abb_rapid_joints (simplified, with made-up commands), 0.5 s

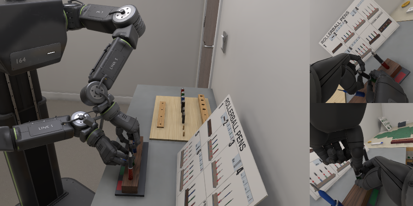R joints 32 21 -72 96 -26 -63 149, 543 13 72, 57 62 -53, 73 -68 0, 8, tips 13 29 105, 21 49 105, 5 49 105, -8 36 47, -18 35 43. L joints 96 4 -126 91 56 -75 125, 542 13 117, 6 6 -100, -91 -42 -8, 0, tips 7 -32 90, 23 -47 92, 5 -37 59, -8 -33 54, -18 -34 48. Torso joints 801. Base. Camera 977 -480 616, -51 73 -46, 81 58 2
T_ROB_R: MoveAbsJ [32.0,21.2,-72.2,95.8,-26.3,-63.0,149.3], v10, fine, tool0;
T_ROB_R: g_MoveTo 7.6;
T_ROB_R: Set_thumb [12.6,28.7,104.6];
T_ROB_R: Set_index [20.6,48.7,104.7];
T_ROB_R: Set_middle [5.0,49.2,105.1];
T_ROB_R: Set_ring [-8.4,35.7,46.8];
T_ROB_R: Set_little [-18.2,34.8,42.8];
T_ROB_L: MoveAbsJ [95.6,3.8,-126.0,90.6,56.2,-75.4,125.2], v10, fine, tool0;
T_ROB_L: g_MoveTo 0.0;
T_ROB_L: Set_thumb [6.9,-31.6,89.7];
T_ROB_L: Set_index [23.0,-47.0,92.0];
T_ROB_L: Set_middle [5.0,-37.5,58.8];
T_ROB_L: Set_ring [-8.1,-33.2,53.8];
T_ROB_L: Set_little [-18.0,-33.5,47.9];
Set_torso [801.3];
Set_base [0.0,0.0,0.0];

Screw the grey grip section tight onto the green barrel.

T_ROB_R: MoveAbsJ [31.9,21.4,-72.2,96.1,-26.4,-63.0,149.3], v10, fine, tool0;
T_ROB_R: g_MoveTo 0.0;
T_ROB_R: Set_thumb [13.1,45.7,98.4];
T_ROB_R: Set_index [17.9,40.5,102.0];
T_ROB_R: Set_middle [4.7,40.4,101.2];
T_ROB_R: Set_ring [-8.5,35.8,46.5];
T_ROB_R: Set_little [-17.9,34.8,42.8];
T_ROB_L: g_MoveTo 6.7;
T_ROB_L: Set_thumb [15.7,-26.0,89.7];
T_ROB_L: Set_index [14.7,-52.4,92.1];
T_ROB_L: Set_middle [5.0,-37.6,58.6];
T_ROB_L: Set_ring [-8.1,-33.2,54.0];
T_ROB_L: Set_little [-17.8,-33.5,47.4];
Set_base [0.1,0.0,0.0];
